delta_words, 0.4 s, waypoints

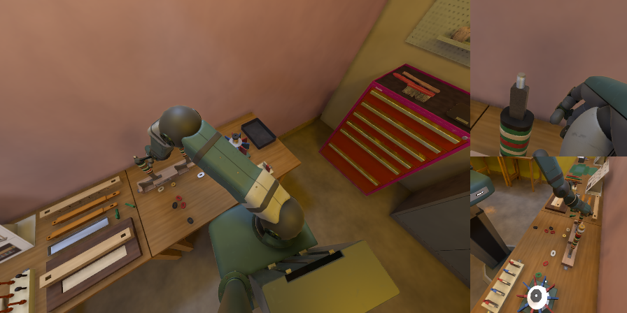R -457 746 444, -44 88 -20, -41 0 91, 23, tips 17 20 107, 16 73 108, 6 43 70. Base. Camera 978, 0 84 54, 100 0 0

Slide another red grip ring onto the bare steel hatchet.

R right 137 down 97 near 4 tipnear 1 cw 9 tipleft 2 open 2t499499500i500503500m500500504 B500500500
